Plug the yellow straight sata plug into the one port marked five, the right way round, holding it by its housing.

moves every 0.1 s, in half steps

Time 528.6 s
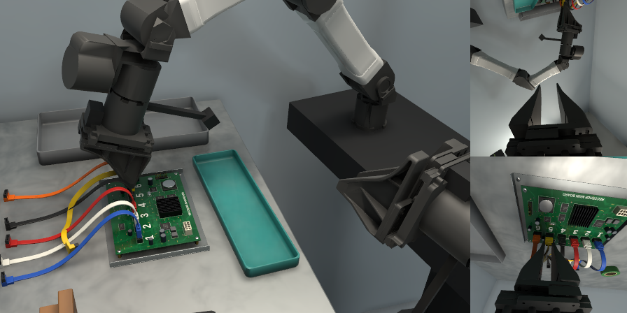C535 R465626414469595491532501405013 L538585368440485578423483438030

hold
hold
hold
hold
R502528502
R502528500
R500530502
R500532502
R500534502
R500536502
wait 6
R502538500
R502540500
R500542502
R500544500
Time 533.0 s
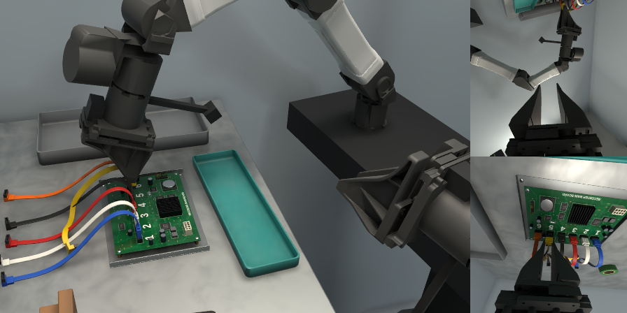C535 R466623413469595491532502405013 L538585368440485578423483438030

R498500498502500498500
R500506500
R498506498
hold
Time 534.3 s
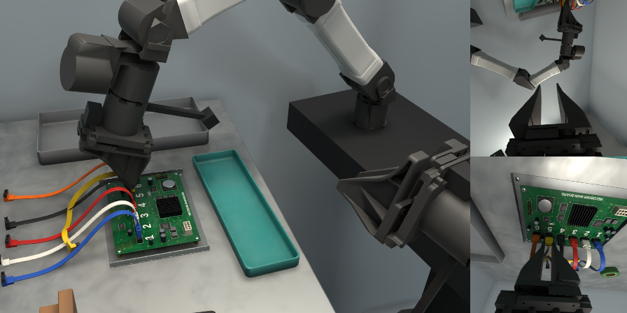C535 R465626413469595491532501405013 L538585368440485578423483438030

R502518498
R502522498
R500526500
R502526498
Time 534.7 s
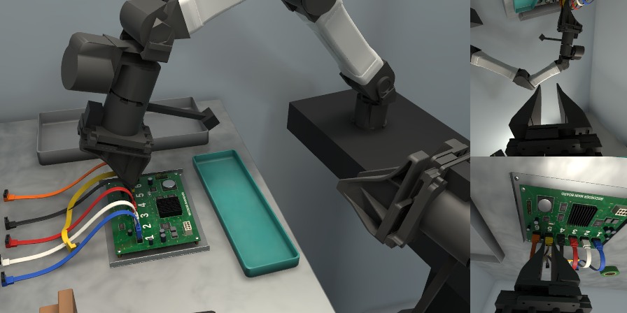C535 R465626413469595491532501405013 L538585368440485578423483438030

hold
R500526500
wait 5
R498528502
R497530507
hold
R496534503
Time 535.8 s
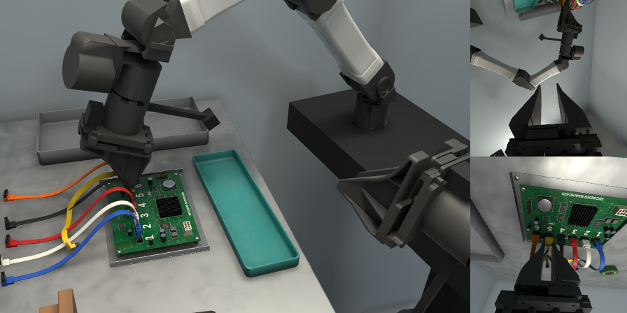C535 R465626413468594490532501405013 L538585368440485578423483438030

hold
R498536502
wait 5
R497536505
R497538505
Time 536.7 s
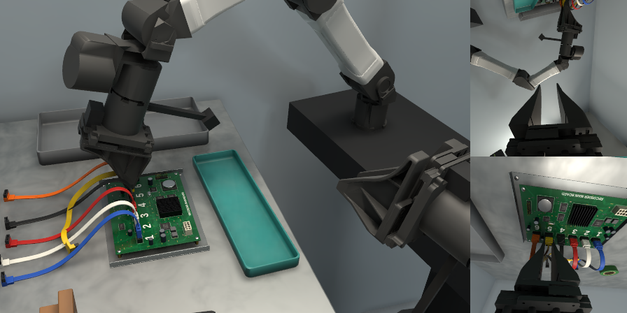C535 R465627413468594490532501405013 L538585368440485578423483438030

R497540505
hold
R497542505
R497544505
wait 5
R495546507
R494546509
hold
R496548509
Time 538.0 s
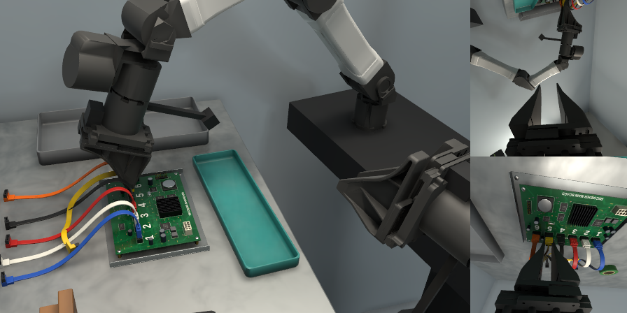C535 R465627413469594489532500405013 L538585368440485578423483438030

R495550507
R493552508
R494552509
hold
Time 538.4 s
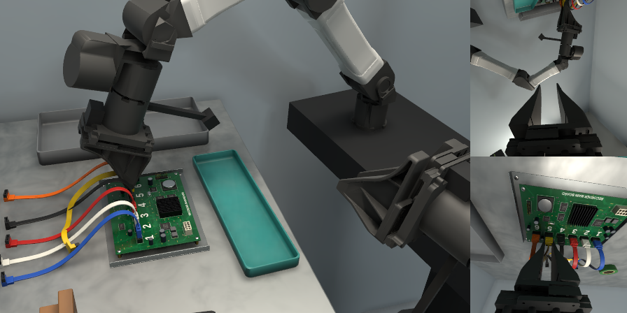C535 R465626413468594489532500405013 L538585368440485578423483438030

hold
R497532505504502497500
R498512502
R498494502502500498500
R494482501500500500500
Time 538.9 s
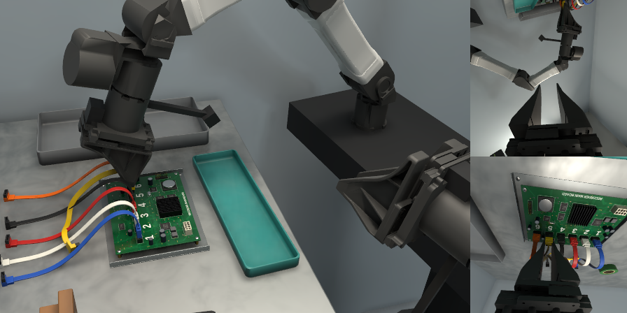C535 R465625414468594489532500405013 L538585368440485578423483438030

R496488499502500498500
R497496505505502495500
R499502504505502497500
R498504502
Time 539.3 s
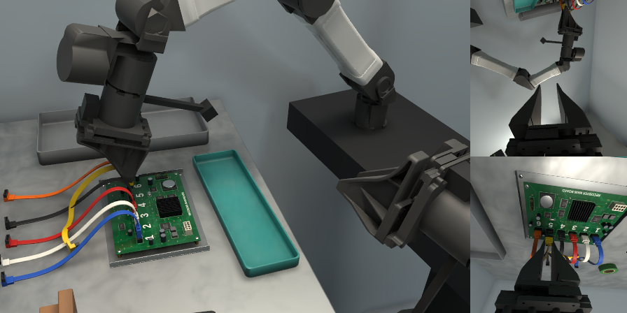C535 R465623413470595491532501405013 L538585368440485578423483438030

R495504503
R496504503
hold
hold
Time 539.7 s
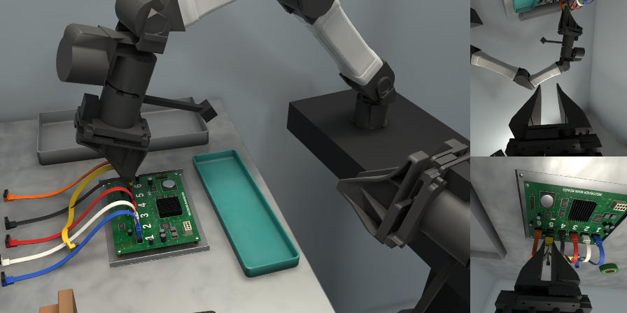C535 R464623414470595491532501405013 L538585368440485578423483438030

hold
hold
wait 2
R502516502
R504526501
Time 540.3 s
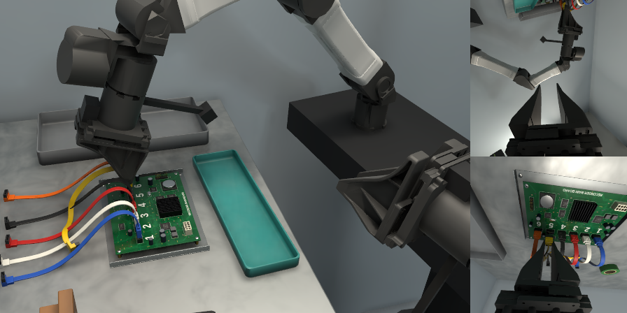C535 R465625413470595491532501405013 L538585368440485578423483438030

R503526505500502500500
R499516504
R502522500
R502524500
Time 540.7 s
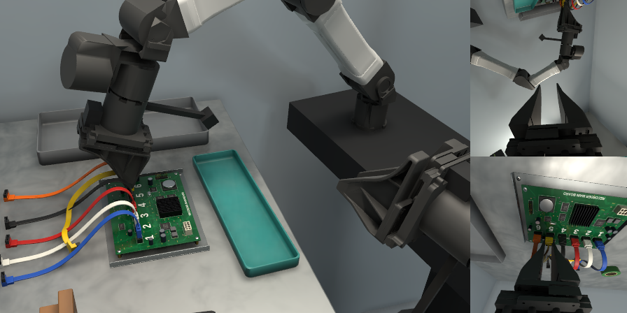C535 R465626413469595491532501405013 L538585368440485578423483438030

R501526504
R502530502
hold
hold
hold
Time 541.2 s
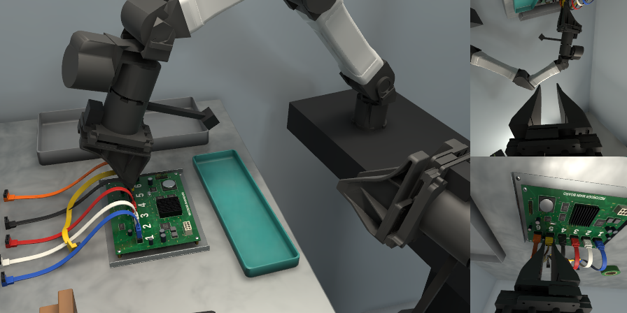C535 R465626414468594490531501405013 L538585368440485578423483438030

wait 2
R502530500
R504532497
hold
R502534502
R502536502
R504538499
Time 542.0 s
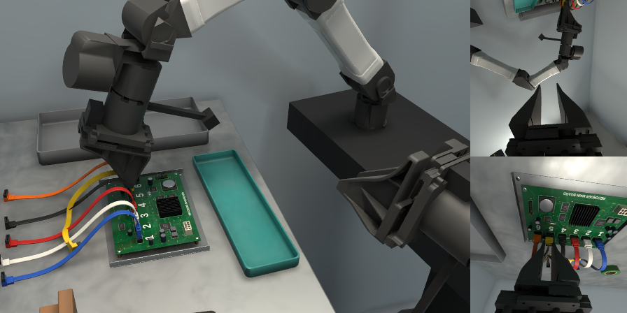C535 R465626413468594490531501405013 L538585368440485578423483438030

hold
R504538497
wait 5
R504540499
R504540497
R504542497
R504544497
hold
R504546499
hold
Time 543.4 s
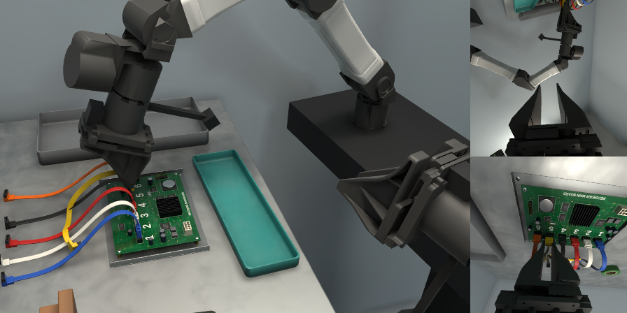C535 R465626413467594490531501405013 L538585368440485578423483438030

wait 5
R505548497
R505550495
hold
R505552497
R505554497
hold
hold
R504534497503502495500
R502514498502502498500
R500498500
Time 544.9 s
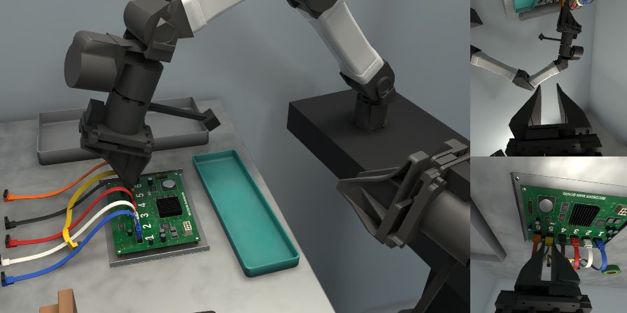C535 R465626413467594491531502405013 L538585368440485578423483438030

R500484498
R498484492502498498500
R500498492503498493500
R502508498
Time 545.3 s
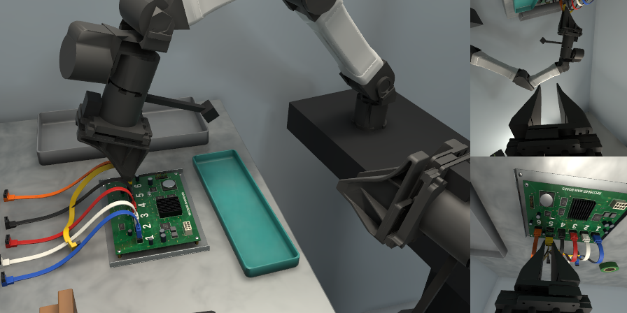C535 R465623413469595491531502405013 L538585368440485578423483438030

R502510498
hold
R500504498
hold
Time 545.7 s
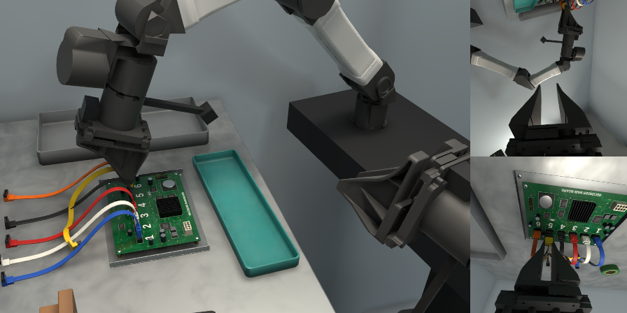C535 R465624413470595492531502405013 L538585368440485578423483438030

hold
hold
hold
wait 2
R506510499
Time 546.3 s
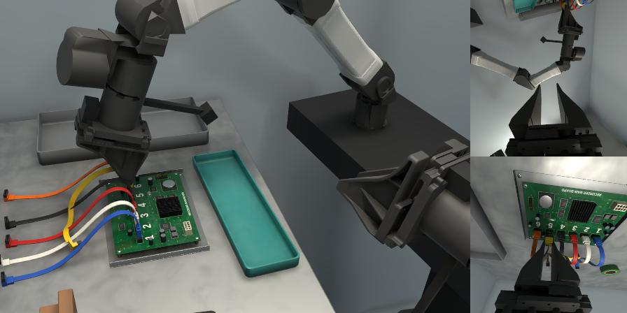C535 R465624413470595492531502405013 L538585368440485578423483438030

R510518498
R510520500500500500500
R506514499
R504520499
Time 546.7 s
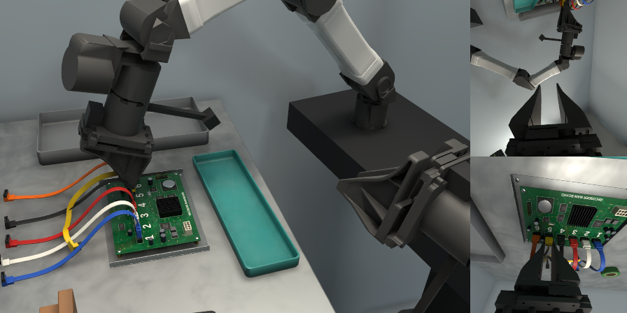C535 R465626413469595491531502405013 L538585368440485578423483438030

R504524499
R506526499
R506528499
hold
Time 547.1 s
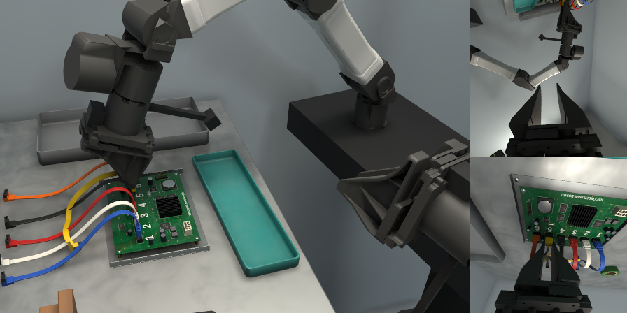C535 R465626413468594491531502405013 L538585368440485578423483438030

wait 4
R502530502
R501532506
hold
R504536501
R502540502
R501540506
R502540502
R502542502
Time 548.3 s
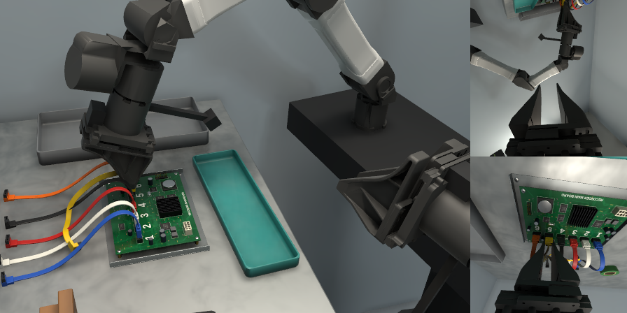C535 R465627413468594491532501405013 L538585368440485578423483438030

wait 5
R501542504
hold
R501546504
R501548504
R501550504
R503552504
hold
hold
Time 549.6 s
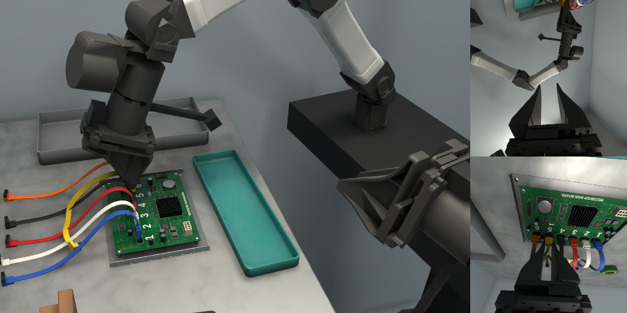C535 R465627413467594490532501405013 L538585368440485578423483438030

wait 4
R501554506
R499556506
R499558506
R499560506
R499564506
R499566506
hold
hold
R501544504503500495500
R500522502501500496500
R502504502502500498500
R502488500
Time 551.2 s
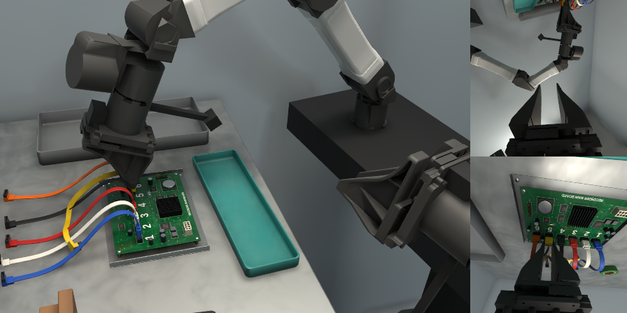C535 R466626413468594490532501405013 L538585368440485578423483438030

R494484501502502498500
R489488498501502496500
R495500495
R498506498502500498500
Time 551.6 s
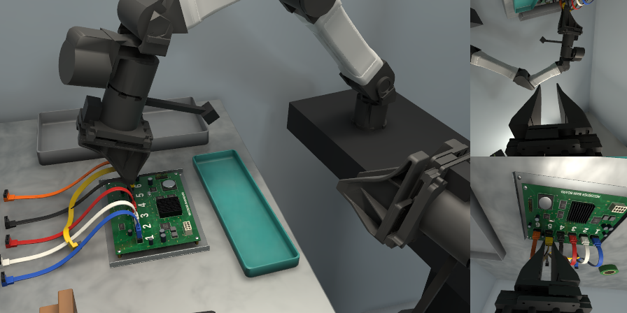C535 R465624413470595492532502405013 L538585368440485578423483438030

R498508500
hold
hold
hold
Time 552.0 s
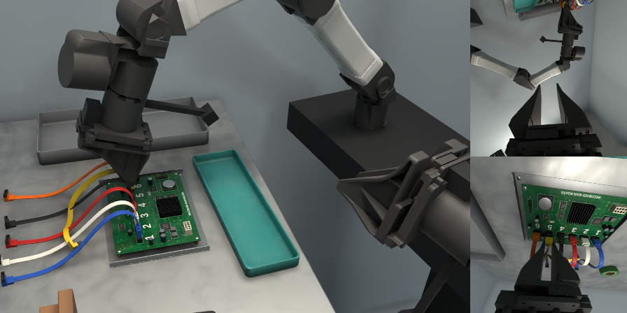C535 R465625413470595492532502405013 L538585368440485578423483438030

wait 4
R494504501
R493506504498500502500
R495508503
R498512502
